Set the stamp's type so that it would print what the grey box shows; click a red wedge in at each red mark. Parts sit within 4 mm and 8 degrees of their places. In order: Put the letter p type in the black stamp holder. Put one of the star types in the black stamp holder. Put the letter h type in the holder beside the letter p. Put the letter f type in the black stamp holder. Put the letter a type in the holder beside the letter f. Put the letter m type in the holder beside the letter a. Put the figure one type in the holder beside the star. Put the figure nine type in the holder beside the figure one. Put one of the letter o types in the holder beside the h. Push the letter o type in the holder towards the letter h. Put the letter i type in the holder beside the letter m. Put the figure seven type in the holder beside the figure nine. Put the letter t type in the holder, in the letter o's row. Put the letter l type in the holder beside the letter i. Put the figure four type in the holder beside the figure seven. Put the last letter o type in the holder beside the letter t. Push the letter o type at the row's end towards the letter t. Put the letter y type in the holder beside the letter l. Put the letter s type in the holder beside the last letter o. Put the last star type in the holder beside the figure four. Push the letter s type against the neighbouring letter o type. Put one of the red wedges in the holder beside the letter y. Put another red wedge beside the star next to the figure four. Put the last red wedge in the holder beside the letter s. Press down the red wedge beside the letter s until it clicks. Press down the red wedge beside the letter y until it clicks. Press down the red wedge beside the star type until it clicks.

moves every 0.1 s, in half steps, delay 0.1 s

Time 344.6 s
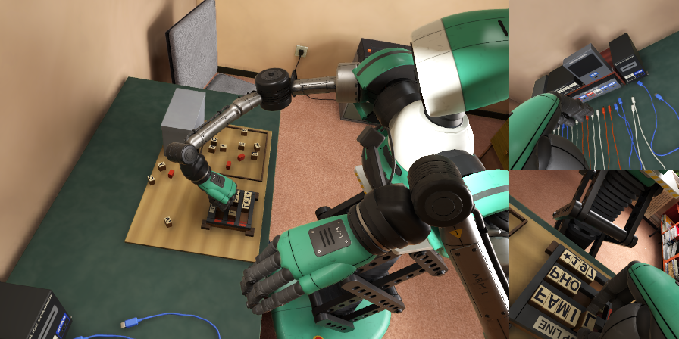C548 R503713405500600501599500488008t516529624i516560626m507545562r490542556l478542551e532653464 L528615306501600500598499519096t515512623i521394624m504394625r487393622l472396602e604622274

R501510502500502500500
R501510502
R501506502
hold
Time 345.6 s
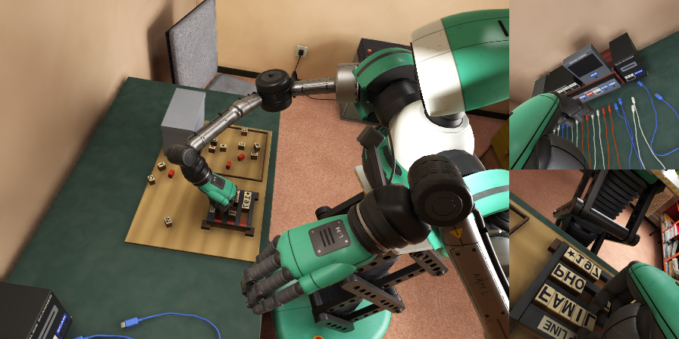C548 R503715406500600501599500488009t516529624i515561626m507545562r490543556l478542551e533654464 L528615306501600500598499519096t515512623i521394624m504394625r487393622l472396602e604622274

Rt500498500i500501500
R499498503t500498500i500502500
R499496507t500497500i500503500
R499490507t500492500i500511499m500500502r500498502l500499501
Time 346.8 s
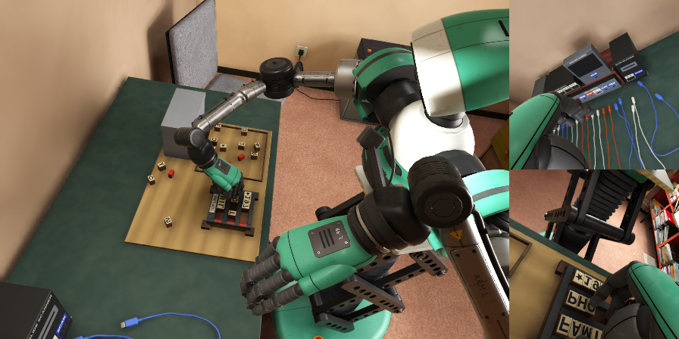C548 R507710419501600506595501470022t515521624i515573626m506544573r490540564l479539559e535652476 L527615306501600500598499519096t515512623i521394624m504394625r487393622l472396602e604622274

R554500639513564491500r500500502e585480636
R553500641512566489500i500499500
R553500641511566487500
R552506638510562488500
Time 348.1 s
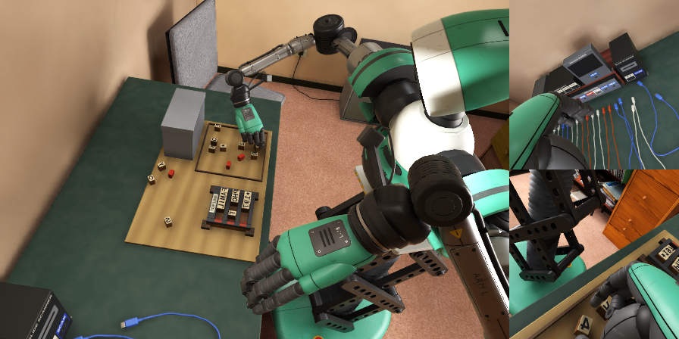C548 R529715475525596510536501407022t515521624i515573626m506544573r490540566l478539559e576638522 L528615306501600500598499519096t515512623i521394624m504394625r487393622l472396602e604622274

R499520498
R500522500i500494500
R498516501t500504500i500494500
R500510500t499504500i500494500
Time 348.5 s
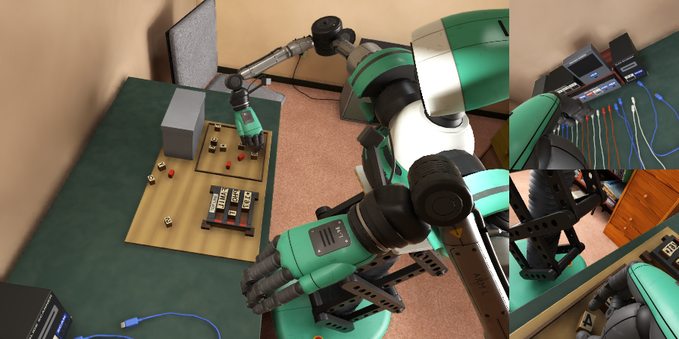C548 R529718475525596511536501407014t515526624i515567626m506544573r490540566l478539559e575639521 L528615306501600500598499519096t515512623i521394624m504394625r487393622l472396602e604622274

Ri500494500
Rt500504500i501493500
R500496500t500501500i500497499
R500488500t501506498i501493497m500500499r500500499
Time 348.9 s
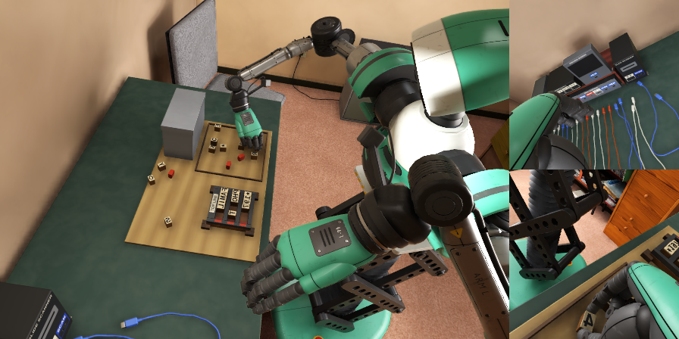C548 R529719475524596511536501407009t515529625i516561627m506544574r490540566l478539559e574640521 L528615306501600500598499519096t515512623i521394624m504394625r487393622l472396602e604622274

R500476496499504498500t501511497i501490496m501500497r500500497l501500497
R496458475499522498500t502513496i502489496
R492446450500544500500m500500497r500500497
R488454416501572502500t501512497m500500497r500500497l501500498
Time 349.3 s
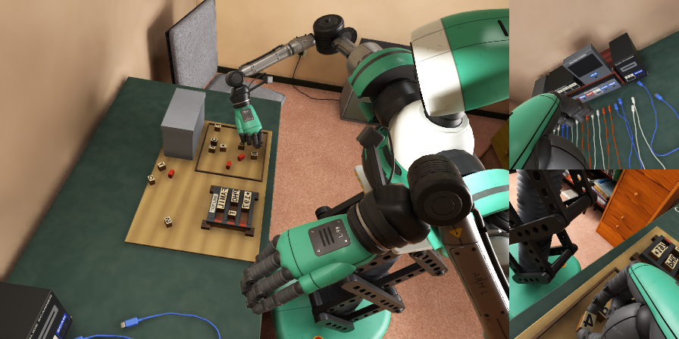C548 R528713472526596508526501403008t515529624i516560625m507544571r490540563l479540557e576638522 L527615307501600500598499519096t515512623i521394624m504394625r487393622l472396602e604622274

R487470392500590500500m500500497l500500498
R488486391498592501500m500500497r500500497l500500498
R489496404498584501500
R490502412498576501500m500500497r500501497l500501498
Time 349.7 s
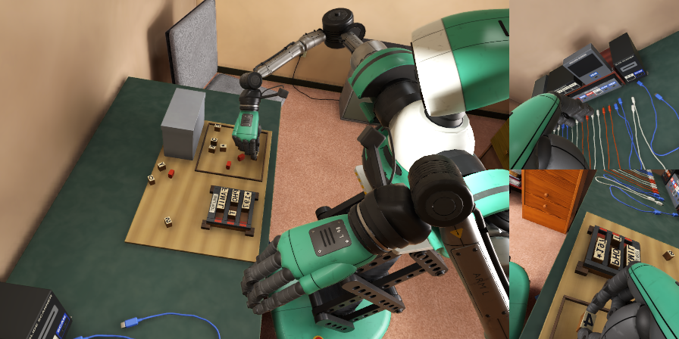C548 R526708453526596495474502403007t515530624i516560625m507544568r490540561l479540555e582633524 L528615306501600500598499519096t515512623i521394624m504394625r487393622l472396602e604622274

R491500421498566501500
R493498429499558503500
R494498433499554503500m500500497r500501498l500501498
R495500435498554501500
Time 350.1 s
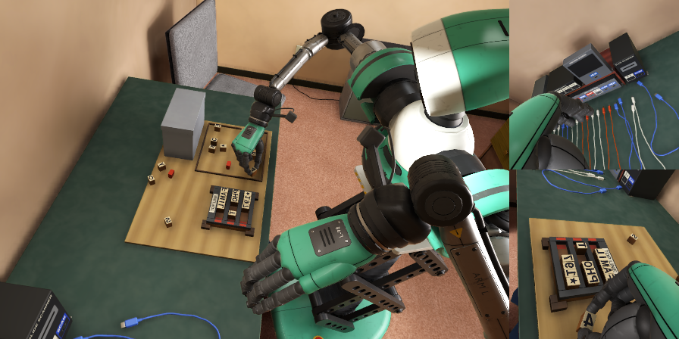C548 R524708435519597483429502430007t515530624i516560625m507544565r490541558l479541553e581634524 L528615306501600500598499519096t515512623i521394624m504394625r487393622l472396602e604622274

R493500431500558500500
R492500428500562500500m500501499r499501499
R490498424499564503500
R489498422499566503500e417584433
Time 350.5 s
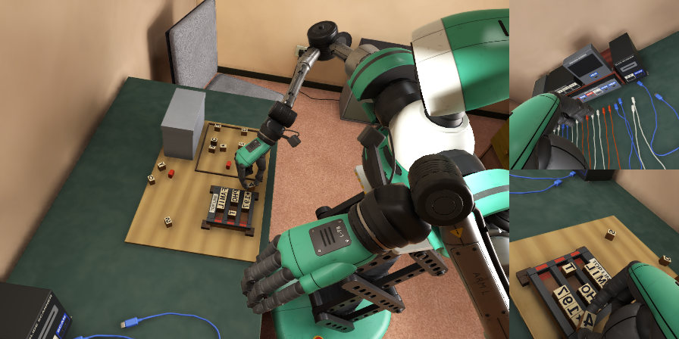C548 R522708420511597477407502464008t515530624i516560625m507545563r490542556l478541551e572643520 L528615306501600500598499519096t515512623i521394624m504394625r487393622l472396602e604622274

R491498419501568502500
R493498429501560502500
R497500454500538500500
R499506480502518499500
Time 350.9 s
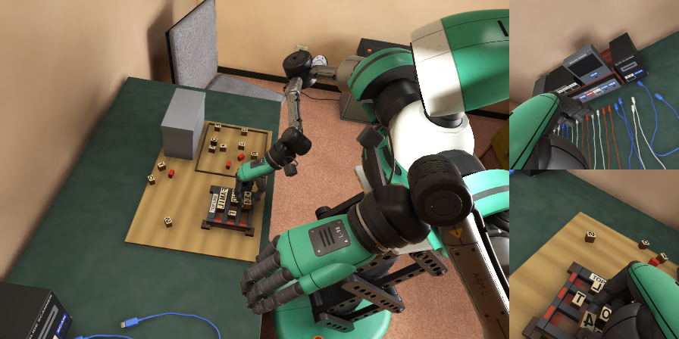C548 R520707406499597474400500503008t515530624i516560625m507545563r490542556l478541551e556661503 L527615306501600500598499519096t515512623i521394624m504394625r487393622l472396602e604622274

R501514497
R501518502
R501518502
R500514500
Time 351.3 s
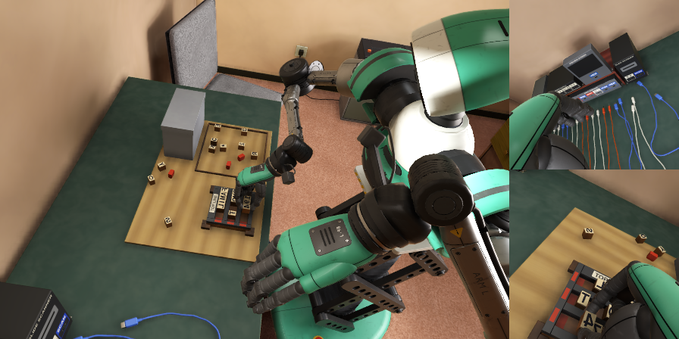C548 R520710404498597475401500511008t515530624i516560625m507545563r490542556l478541551e554664498 L528615307501600500598499519096t515512623i521394624m504394625r487393622l472396602e604622274

hold
R500502500
Rt502512497r500501500
hold
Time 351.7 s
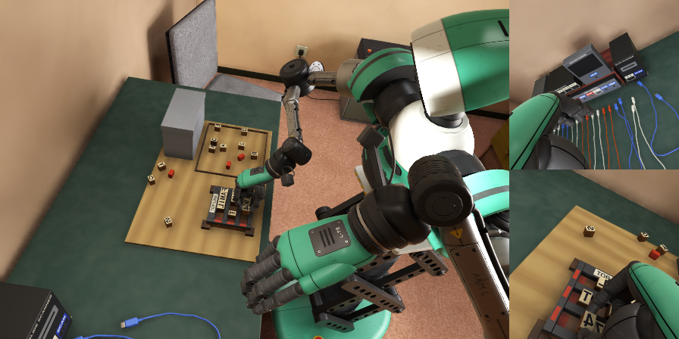C548 R520712403498597475401500511008t515530624i516560625m507545563r490542556l478541551e554665498 L528615306501600500598499519096t515512623i521394624m504394625r487393622l472396602e604622274

hold
R499504503500502500500
R499510503
R499512503500502500500
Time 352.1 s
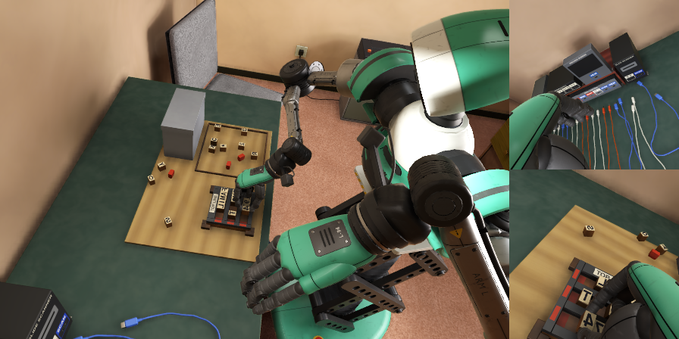C548 R520712404497597475401500512008t516530624i516561625m507545563r490543556l478541551e554665498 L528615306501600500598499519096t515512623i521394624m504394625r487393622l472396602e604622274

R499512503
R499510503
R501508502
R501504502
